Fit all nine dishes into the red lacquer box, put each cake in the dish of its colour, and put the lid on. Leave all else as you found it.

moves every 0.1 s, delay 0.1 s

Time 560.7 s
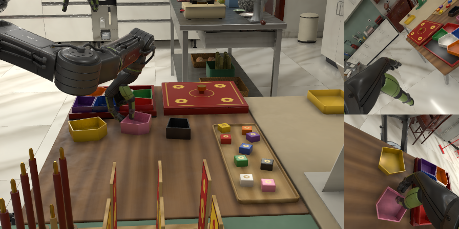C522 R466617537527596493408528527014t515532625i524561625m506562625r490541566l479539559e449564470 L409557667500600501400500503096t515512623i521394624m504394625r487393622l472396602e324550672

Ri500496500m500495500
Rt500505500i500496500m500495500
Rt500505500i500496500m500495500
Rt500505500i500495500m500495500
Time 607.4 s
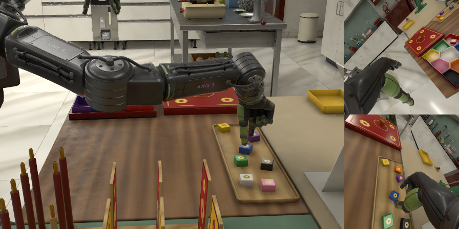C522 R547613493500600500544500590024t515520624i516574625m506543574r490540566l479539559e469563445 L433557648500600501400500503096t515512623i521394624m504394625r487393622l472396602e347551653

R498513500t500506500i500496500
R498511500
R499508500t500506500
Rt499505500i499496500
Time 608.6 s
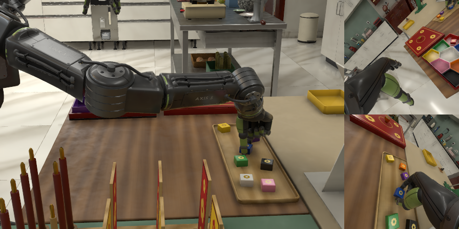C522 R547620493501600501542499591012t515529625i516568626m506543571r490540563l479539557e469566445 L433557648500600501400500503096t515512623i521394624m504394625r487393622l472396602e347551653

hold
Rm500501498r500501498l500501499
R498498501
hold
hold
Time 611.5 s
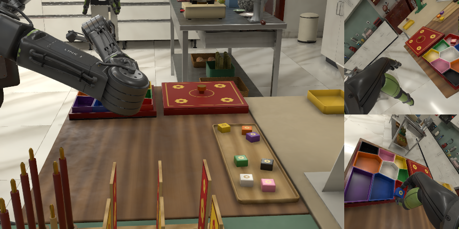C522 R454602561501600500543499591012t515529625i516568626m506544569r490541561l479540555e474575472 L433557648500600501400500503096t515512623i521394624m504394625r487393622l472396602e347551653

R478512514
R490508506t502506499l500500499
R497503501
hold
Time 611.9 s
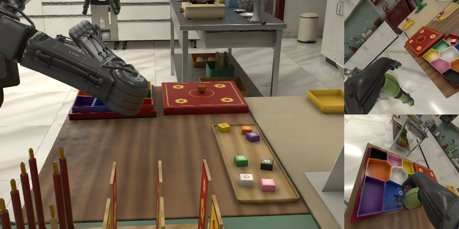C522 R448606566501600500543499591012t516529625i516568626m506544569r490541561l478540555e473578478 L433557648500600501400500503096t515512623i521394624m504394625r487393622l472396602e347551653

hold
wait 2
R500499498
R501499498
Rt499505499
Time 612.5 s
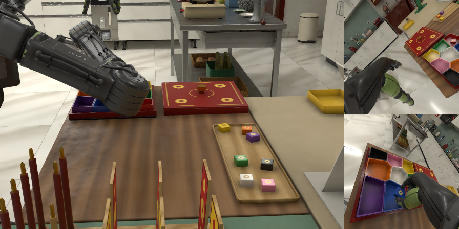C522 R448606565501600500542499591012t516529625i515568626m506544569r490541561l478540555e473578478 L433557648500600500400500503096t515512623i521394624m504394625r487393622l472396602e347551653

hold
hold
R501505500
R501511501499500501500
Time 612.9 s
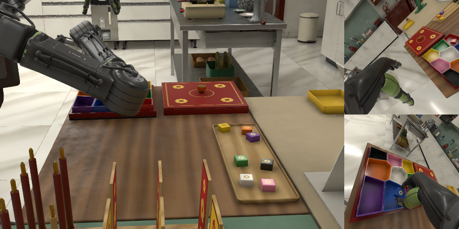C522 R449607566501600501542499591012t515529625i516568626m506544569r490541561l478540555e473579478 L433557648500600500400500503096t515512623i521394624m504394625r487393622l472396602e347551653

R501517501
R499520500
R499519499
R499515498
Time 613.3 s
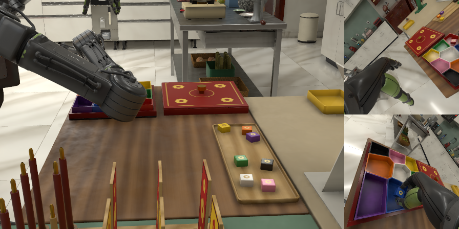C522 R449615566500600499542501591012t515529625i516568626m506544569r490541561l478540555e471582476 L433557648500600500400500503096t515512623i521394624m504394625r487393622l472396602e347551653

R500511498
R500507499t501504499i500496499
Rt500501500i500499500
Rt500499500i500501500
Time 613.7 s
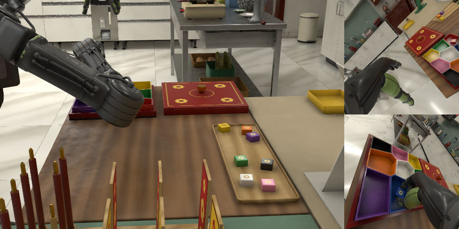C522 R449619566500600499542501591013t515529625i515568626m506544569r490541561l478540555e470584475 L433557648500600501400500503096t515512623i521394624m504394625r487393622l472396602e347551653

Rt500497500i500503500
Rt500495500i500505500
Rt500496500
Rt500496500i500501500m500500502r500500502l500500502
Ri500498500m500499504l501499502
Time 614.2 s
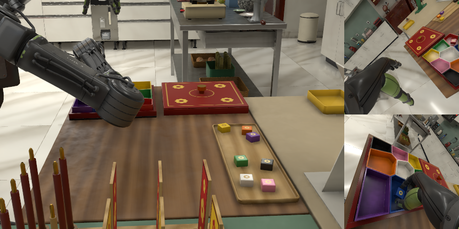C522 R449619566500600499542501591020t515524625i515573626m506544569r490541561l478540555e470584475 L433557648500600501400500503096t515512623i521394624m504394625r487393622l472396602e347551653

Rt501499500m500499504r500500503l501499504
hold
Rt500501499m500500502r500500502l500500502
Rr500500502l500500501
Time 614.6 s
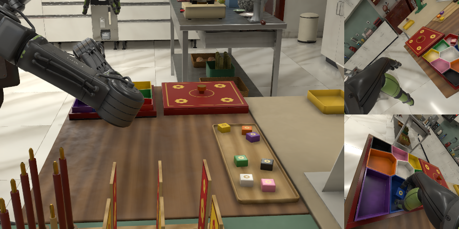C522 R449619566500600499542501591019t515523624i516571626m506543573r490541565l479539559e470584475 L433557648500600501400500503096t515512623i521394624m504394625r487393622l472396602e347551653

Rl500500501
R500497499r500499501
R500488499
R501477498t500496500i499503499
R508470492500502500500
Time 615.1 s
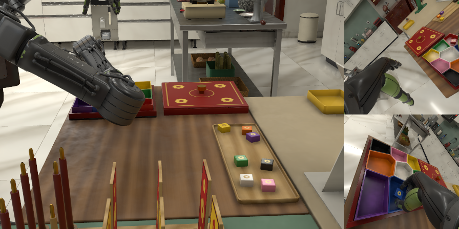C522 R449614566500600500542500591019t515523624i515571626m506543574r490540566l479539560e471582476 L433557648500600501400500503096t515512623i521394624m504394625r487393622l472396602e347551653

R518469484500505500500
R531477473500509500500e506479470
R541487464500512500500e501479456
R546495459500513500500
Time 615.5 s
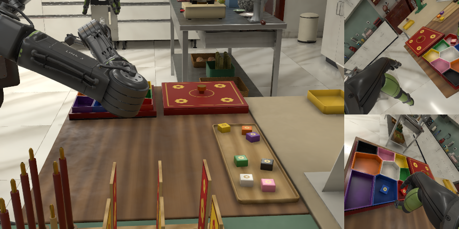C522 R461604556500600500553500585024t515520624i515574625m506543574r490540566l479539560e473573464 L433557648500600500400500503096t515512623i521394624m504394625r487393622l472396602e347551653

R547498459500513500500
R547500459500513500500
R546500459500513500500
R544500458500513500500
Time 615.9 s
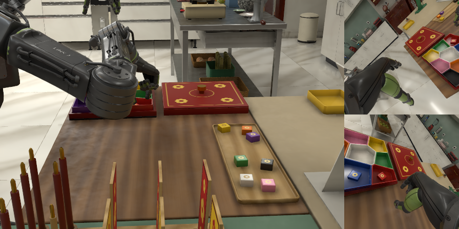C522 R482604538500600500569500573024t515520624i515574625m506543574r490540566l479539560e468566444 L433557648500600501400500503096t515512623i521394624m504394625r487393622l472396602e347551653

R544499457500513500500
R544500457500513500500
R544499457500513499500
R544500456499513499500
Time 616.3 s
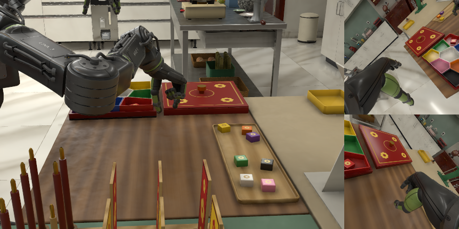C522 R501604520500600500582500558024t515520624i515574625m506543574r490540566l479539560e461559431 L433557648500600501400500503096t515512623i521394624m504394625r487393622l472396602e347551653

R543499456499513500500
R542499456500513500500
R542499456500513499500e493487490
R541501455500514499500
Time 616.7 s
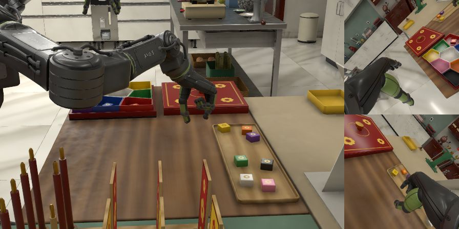C522 R520604501500600500591500541024t515520624i515574625m506543574r490540566l479539560e458553426 L433557648500600501400500503096t515512623i521394624m504394625r487393622l472396602e347551653

R541501455500514500500
R539505456500513500500
R535509460500511499500
R526515470499509499500
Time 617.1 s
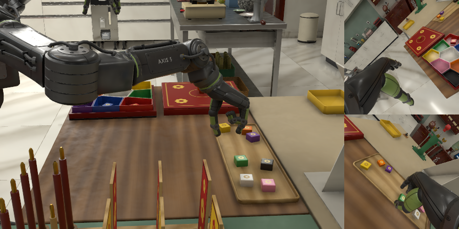C522 R538606482500600501597500523024t515520624i515574625m506543574r490540566l479539560e457553425 L433557648500600501400500503096t515512623i521394624m504394625r487393622l472396602e347551653

R516517481499506500500
R506511491
hold
R498499500500500499500
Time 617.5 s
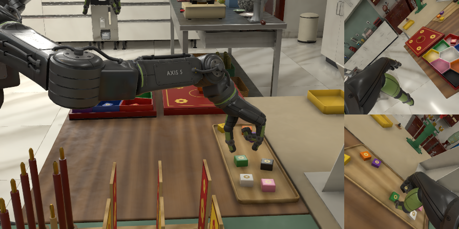C522 R542612477499600500598501518024t515520624i515574625m506543574r490540566l479539560e458554426 L433557648500600501400500503096t515512623i521394624m504394625r487393622l472396602e347551653

hold
hold
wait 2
R499498502
hold
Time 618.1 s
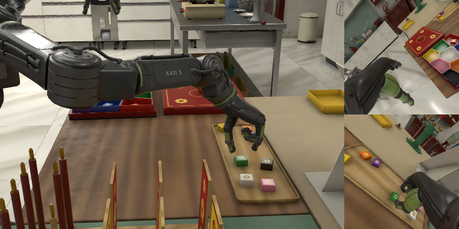C522 R542612477500600500598500518024t515520624i515574625m506543574r490540566l479539560e458554426 L433557648500600501400500503096t515512623i521394624m504394625r487393622l472396602e347551653

hold
hold
R496504499500497499500
R494509497500495499500
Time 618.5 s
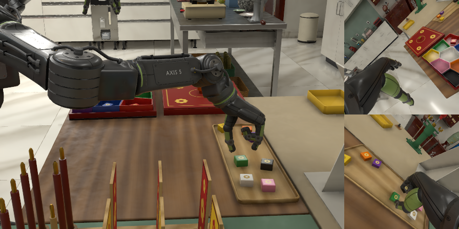C522 R542612477501600500598499519024t515520624i515574625m506543574r490540566l479539560e458554426 L433557648500600501400500503096t515512623i521394624m504394625r487393622l472396602e347551653

R495513497
R498513499t500505500i500496500
R499512501
R499508500t500505500
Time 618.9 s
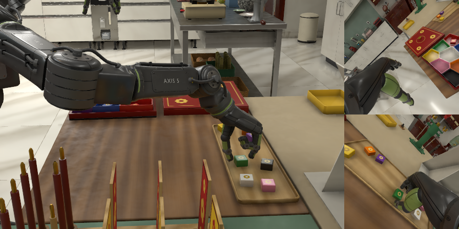C522 R541618477501600500598499522020t515523624i515572625m506543574r490540566l479539560e457555426 L433557648500600501400500503096t515512623i521394624m504394625r487393622l472396602e347551653

R499503500t500504500i500496500
R499500500t500503500
Rt500503500i500496500
Rt500503500i500496500
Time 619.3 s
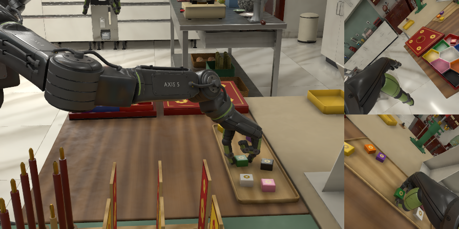C522 R541619476501600500598499522014t515527624i515568625m506543574r490540566l479539560e457556426 L433557648500600501400500503096t515512623i521394624m504394625r487393622l472396602e347551653

Rt500504500
Rt500502500i500498500
Rt500503499i500497499m500500498r500501498l500501498
Rt501505499i501495499m500500497r500500497l501500497
R499497500m500500497
R499487500t500504499m500500497r500500497l500500498
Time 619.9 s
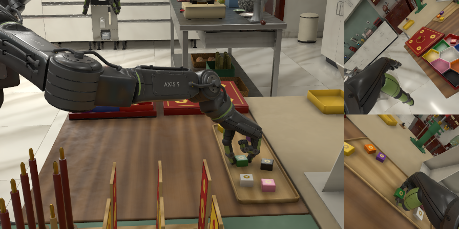C522 R541619476501600500598499522012t515528624i515567625m506543571r490540563l479539557e457556426 L433557648500600501400500503096t515512623i521394624m504394625r487393622l472396602e347551653

R499475501500499500500t500504499l500501498
R495465508500498500500m500501498r500501498
R489461518500496500500
R481468533500494500500
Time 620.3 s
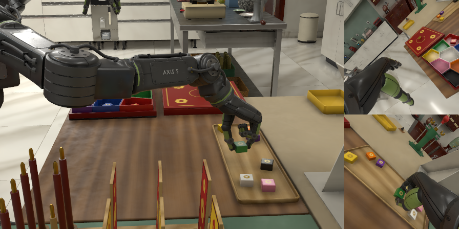C522 R539606480501600500597499525013t515528624i515567625m506544569r490541561l479540555e457553425 L433557648500600501400500503096t515512623i521394624m504394625r487393622l472396602e347551653

R474479545500492500500
R471489553500490500500
R469495553500490500500
R468498553501490500500e513509517
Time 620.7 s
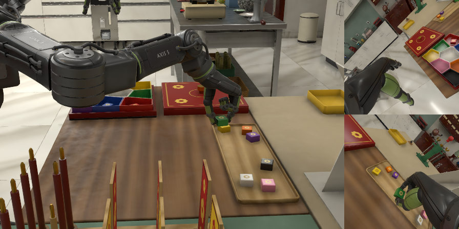C522 R527601501501600500593499538013t515528624i515567625m506544568r490541561l479540555e460555429 L433557648500600501400500503096t515512623i521394624m504394625r487393622l472396602e348551653

R468498553501490500500
R468498552500490500500
R468499552500489500500
R468499553501489500500
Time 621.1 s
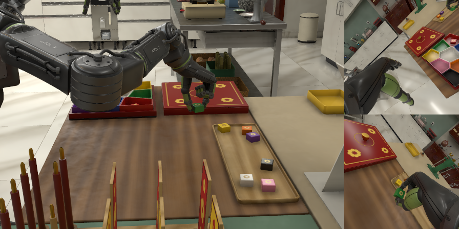C522 R513601524501600500586499552013t515528624i515567625m506544568r490541561l479540555e467561439 L433557648500600501400500503096t515512623i521394624m504394625r487393622l472396602e347551653

R467499552501490501500
R467499551500490501500e516512538
R466499551500490500500e515510541
R466498551500490499500
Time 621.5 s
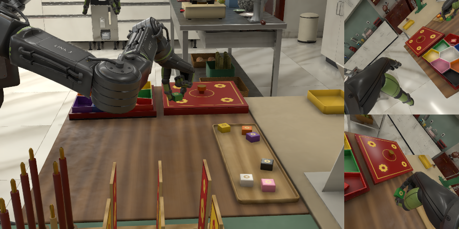C522 R499601547500600501577500564013t515528624i515567625m506544568r490541561l479540555e473567455 L433557648500600501400500503096t515512623i521394624m504394625r487393622l472396602e347551653

R466498551501490500500
R466499550501490500500
R466500550500489500500
R467502549500490500500
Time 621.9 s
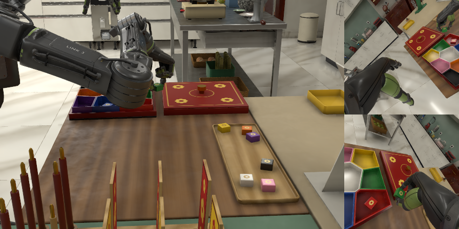C522 R484601569500600501566500575013t515528624i515567625m506544568r490541561l479540555e476571476 L433557648500600501400500503096t515512623i521394624m504394625r487393622l472396602e347551653

R469504545501491500500e499503544
R475509534501493500500e497504532
R483512522501495500500
R491508510
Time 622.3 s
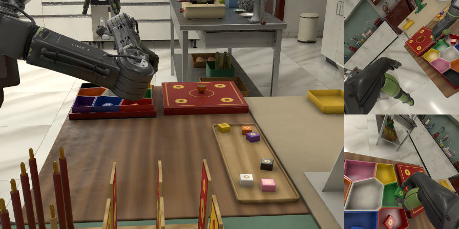C522 R474605585500600501558499582013t515528624i515567625m506544568r490541561l479540555e475574490 L433557649500600500400500503096t515512623i521394624m504394625r487393622l472396602e347551653

hold
R500499498
hold
hold
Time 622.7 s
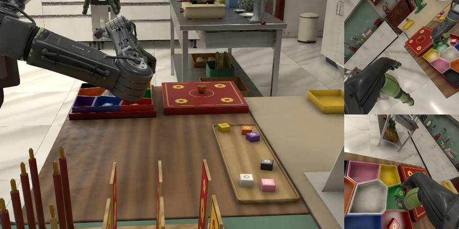C522 R473606585500600501557499582013t515528624i515567625m506544568r490541561l479540555e474574491 L433557648500600501400500503096t515512623i521394624m504394625r487393622l472396602e347551653

R500499499
R501499498
hold
Rt502504499i500496499
R500499498
hold
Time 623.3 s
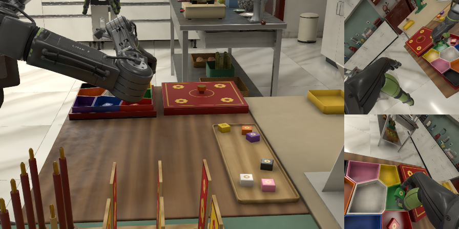C522 R473606585500600501557499582013t516528624i515567625m506544568r490541561l479540555e474574491 L433557648500600500400500503096t515512623i521394624m504394625r487393622l472396602e347551653

hold
R501504500499500500500
R502511501498500500500t499504499
R501517501
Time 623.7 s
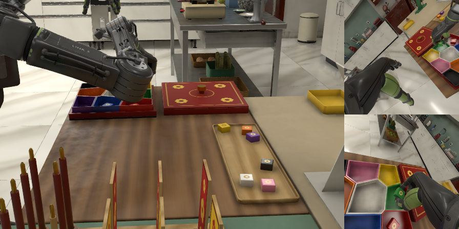C522 R474608585500600500557500582013t517528624i515567625m506544568r490541561l479540555e474575491 L433557648500600501400500503096t515512623i521394624m504394625r487393622l472396602e347551653

R500520499
R499519499
R500515499
R500510499
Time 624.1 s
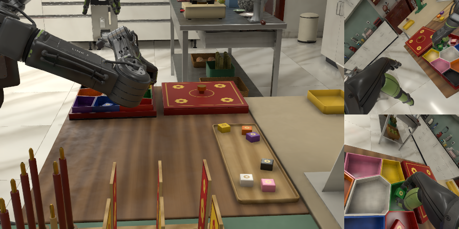C522 R474616586500600499557501582013t515528624i515567625m506544568r490541561l479540555e472579490 L433557648500600501400500503096t515512623i521394624m504394625r487393622l472396602e347551653

R499506499t500503500i500497500
R500502499t500501500i500499500
R500500499t500499500i500501500
Rt500497500i500503500
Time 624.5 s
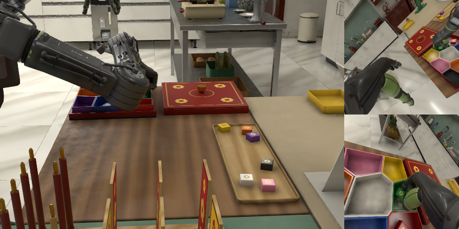C522 R474619586500600499557501582014t515527624i515567626m506544568r490541561l479540555e472580490 L433557648500600501400500503096t515512623i521394624m504394625r487393622l472396602e347551653

Ri500502500
hold
Rt500499500m500500502r500500502l500500502
Rt500499500l500499502
Rm500500502r500500503l500499503
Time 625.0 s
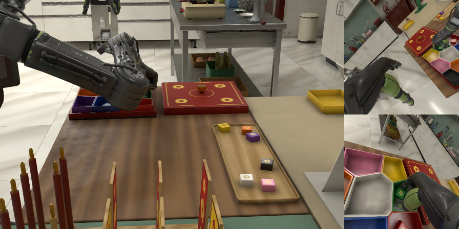C522 R474619586500600499557501582018t515524624i515570626m506544570r490541562l479540556e472580490 L433557648500600500400500503096t515512623i521394624m504394625r487393622l472396602e347551653

Rt500499500m500500502l500499503
Rm500500502r500500502l500500502
R499497499m500500502r500500502
R499488499m500500502
R501477498t500496500i500504500m500500502
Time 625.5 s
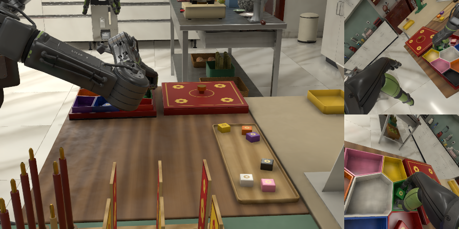C522 R474617586500600499557501582018t515524624i515570626m506544572r490541565l478539559e472579490 L433557648500600500400500503096t515512623i521394624m504394625r487393622l472396602e347551653

R509469493500503499500
R519469487500507500500t500496500
R534477478500513500500e508484486
R545486471500517500500i500501500
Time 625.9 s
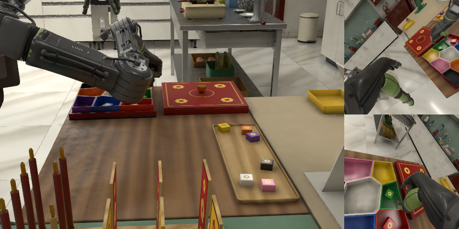C522 R482605581500600500565500576024t515520624i515574626m506544574r490541566l478539559e475573487 L433557648500600500400500503096t515512623i521394624m504394625r487393622l472396602e347551653

R551493466500519500500
R551497464500519500500
R549499463500520500500
R549499462500520499500
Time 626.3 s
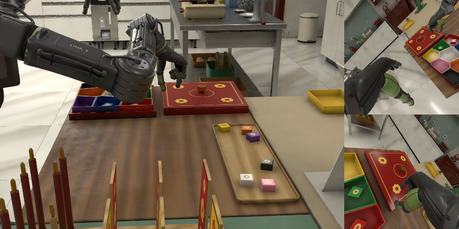C522 R504603566500600500584501554025t515519624i515574626m506544574r490541566l478539559e476571478 L433557648500600501400500503096t515512623i521394624m504394625r487393622l472396602e347551653

R548500461500520499500e501493483
R547500460500520500500
R547499460500520500500
R545499459500520499500
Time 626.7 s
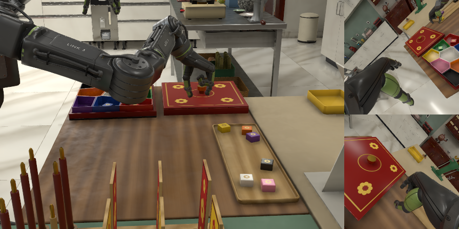C522 R525604549499600500596501526025t515519624i515574626m506544574r490541566l478539559e476568471 L433557648500600501400500503096t515512623i521394624m504394625r487393622l472396602e347551653

R544500458499520499500
R543502457500520499500
R542505458500520499500e501494497
R537509460500519499500
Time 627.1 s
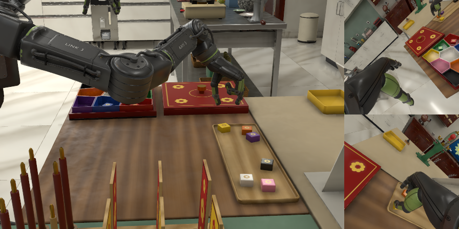C522 R544605531500600500600500496025t515519624i515574626m506544574r490541566l478539559e477566468 L433557648500600501400500503096t515512623i521394624m504394625r487393622l472396602e347551653

R527513470500514499500
R516517481500509500500
R507511492
R501503497499502499500
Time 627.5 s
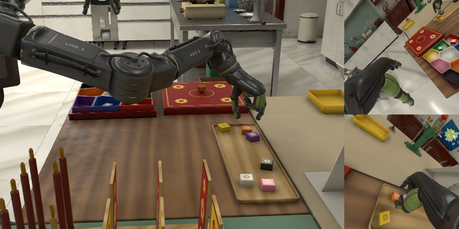C522 R553611522500600500598500481025t515519624i515574626m506544574r490541566l478539559e477567469 L433557648500600501400500503096t515512623i521394624m504394625r487393622l472396602e347551653

hold
R499499500500500500500
hold
hold
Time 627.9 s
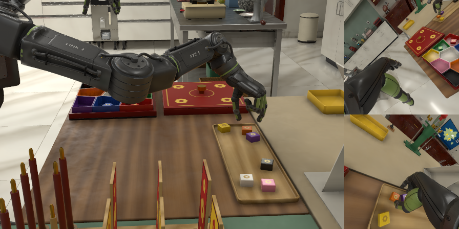C522 R553611522500600500598500481025t515519624i515574626m506544574r490541566l478539559e477567470 L433557648500600501400500503096t515512623i521394624m504394625r487393622l472396602e347551653

hold
hold
R498498500
R498498501
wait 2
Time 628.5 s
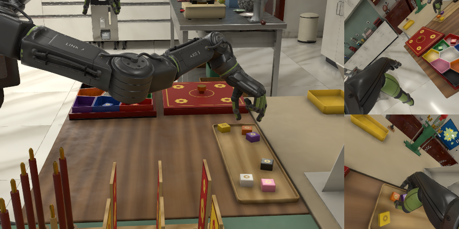C522 R553611522500600500598500481025t515519624i515574626m506544574r490541566l478539559e477567470 L433557648500600501400500503096t515512623i521394624m504394625r487393622l472396602e347551653

hold
R498506498500494500500
R496512496501489500500
R496516496501492500500
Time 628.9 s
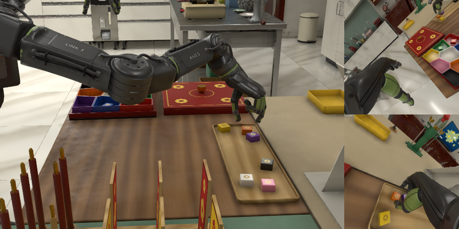C522 R552614522500600500599500489025t515519624i515574626m506544574r490541566l478539559e476568467 L433557648500600501400500503096t515512623i521394624m504394625r487393622l472396602e347551653

R498515499t500505500i500494500
R499512500
R500508500t500505500i500494500
Rt500504500i500494500
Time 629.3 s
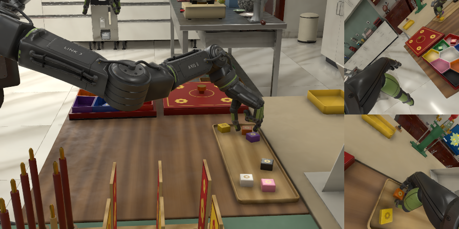C522 R552619522500600500600500491018t515524624i515569626m506544574r490541566l478539559e475571467 L433557648500600501400500503096t515512623i521394624m504394625r487393622l472396602e347551653

Rt500504500i500494500
Rt500504500i500494500
Rt500501500i500497499
Rt500504499i500495498m500500498r500500499l501500499
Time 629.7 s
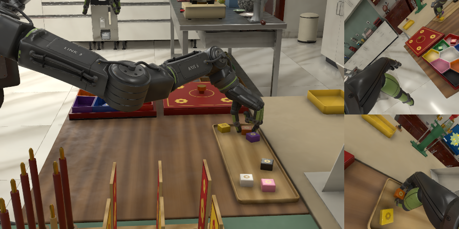C522 R552620521500600500600500491014t515525625i515565626m506544574r490541566l478539559e475571467 L433557648500600501400500503096t515512623i521394624m504394625r487393622l472396602e347551653

Rm500500497r500500497l501500498
Rt501507499i501494499l501500497
Rm500500497r500500497
R499497500
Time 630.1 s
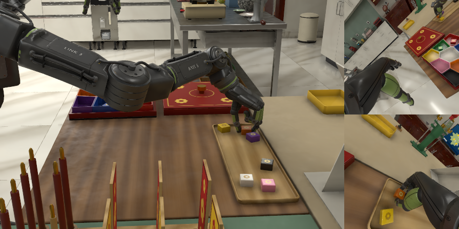C522 R552620521500600500600500491014t515526625i515565626m507544571r491541563l479539557e475571467 L433557648500600501400500503096t515512623i521394624m504394625r487393622l472396602e347551653

R499488500t500505499m500500498r499501498l500501499
R498477500500499500500
R493466505500497500500
R486461511500493500500
